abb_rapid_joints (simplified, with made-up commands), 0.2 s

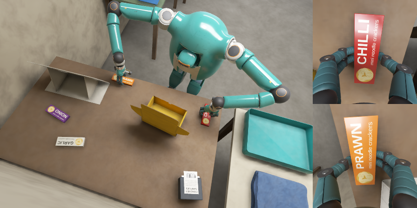R joints 80 87 -95 114 84 -56 29, 386 -364 16, 0 1 -100, 96 29 1, 51, tips 0 -37 145, 12 31 146, -12 31 146. L joints 63 87 -78 133 79 -65 -11, 275 291 18, -14 -6 -99, -29 96 -2, 51, tips 0 37 145, 12 -30 146, -12 -31 146. Torso joints 462. Base. Camera 948 247 1146, -42 -22 -88, -56 83 5
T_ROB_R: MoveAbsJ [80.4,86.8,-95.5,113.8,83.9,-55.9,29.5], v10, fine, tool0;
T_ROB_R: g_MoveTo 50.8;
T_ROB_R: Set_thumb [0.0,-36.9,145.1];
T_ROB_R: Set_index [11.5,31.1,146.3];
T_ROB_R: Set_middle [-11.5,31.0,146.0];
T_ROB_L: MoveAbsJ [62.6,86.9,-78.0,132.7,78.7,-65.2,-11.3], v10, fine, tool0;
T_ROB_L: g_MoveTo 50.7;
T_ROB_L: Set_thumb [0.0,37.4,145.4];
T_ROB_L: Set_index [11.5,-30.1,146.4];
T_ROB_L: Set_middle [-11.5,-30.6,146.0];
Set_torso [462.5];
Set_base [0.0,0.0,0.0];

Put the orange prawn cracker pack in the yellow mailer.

T_ROB_R: MoveAbsJ [80.4,86.7,-95.5,113.6,84.2,-56.3,29.3], v20, fine, tool0;
T_ROB_R: g_MoveTo 35.8;
T_ROB_R: Set_thumb [0.0,-23.1,143.2];
T_ROB_R: Set_index [11.5,19.2,144.4];
T_ROB_R: Set_middle [-11.5,21.0,144.2];
T_ROB_L: MoveAbsJ [62.8,86.9,-78.0,132.6,78.8,-65.5,-11.2], v10, fine, tool0;
T_ROB_L: g_MoveTo 35.7;
T_ROB_L: Set_thumb [0.0,24.6,142.9];
T_ROB_L: Set_index [11.5,-18.2,144.0];
T_ROB_L: Set_middle [-11.5,-19.7,144.0];
Set_base [0.0,0.1,0.0];
